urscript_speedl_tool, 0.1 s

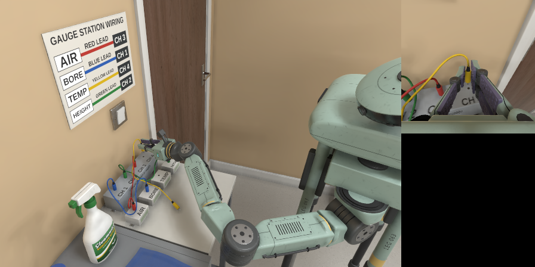R -233 647 914, -81 23 54, 55 -3 83, 11. Base. Camera 780, 0 54 84, 100 0 0

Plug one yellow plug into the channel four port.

speedl(in_tool([-0.040, -0.003, 0.009, -0.09, 0.25, 0.04]), a=5)
rq_move(255)
set_base([0.000, 0.000, 0.00])
